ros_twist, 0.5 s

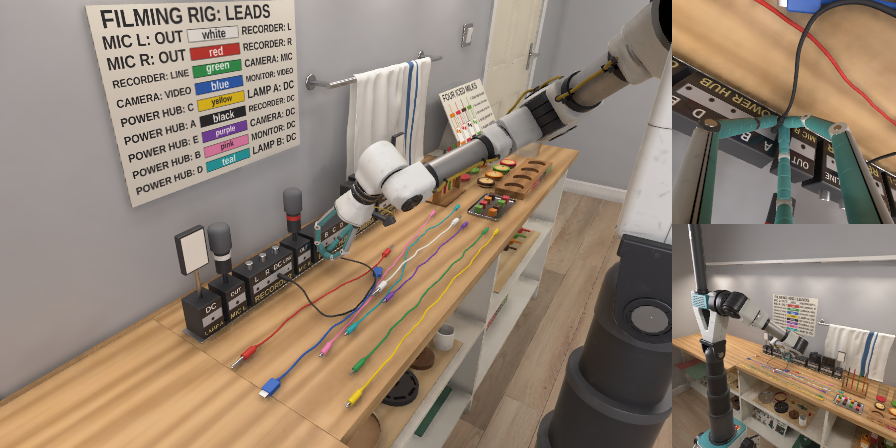R 613 -179 44, 51 -1 -86, 1 100 0, 3, tips 0 -16 197, 5 0 199, -1 1 199. Base. Camera 48 555 600, 52 -72 -46, -81 -59 0

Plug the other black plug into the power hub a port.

twist: {linear: {x: 0.006, y: 0.001, z: 0.001}, angular: {x: 0.00, y: 0.00, z: 0.00}}
gripper: {position: 0.052}
thumb: {thumb_x: 0.000, thumb_y: 0.000, thumb_z: 0.000}
index: {index_x: 0.000, index_y: 0.000, index_z: 0.000}
middle: {middle_x: 0.000, middle_y: 0.000, middle_z: 0.000}
cmd_vel: {linear: {x: 0.000, y: 0.000}, angular: {z: 0.000}}
